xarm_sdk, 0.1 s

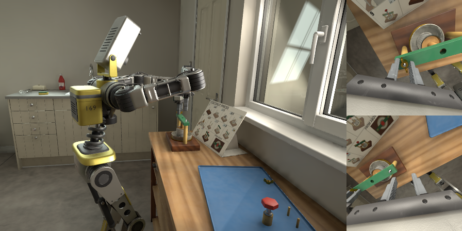R 455 -114 280, 0 0 -100, -67 -74 0, 40. L 579 111 194, 0 0 -100, -83 -56 0, 26. Base. Camera -328 -1094 546, 56 79 -24, 82 -57 3
right.set_servo_cartesian([454.7, -114.4, 280.5, 180.0, 0.1, -42.2])
right.set_gripper_position(307)
left.set_servo_cartesian([578.8, 111.3, 194.0, 179.8, 0.2, -56.1])
left.set_gripper_position(199)
base.move(0.0, 0.0, 0.0)

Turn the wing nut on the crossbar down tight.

right.set_servo_cartesian([454.9, -114.2, 280.4, 179.9, 0.1, -42.2])
left.set_servo_cartesian([578.8, 111.3, 194.0, 179.8, 0.2, -56.6])
left.set_gripper_position(281)
base.move(0.0, 0.1, 0.0)
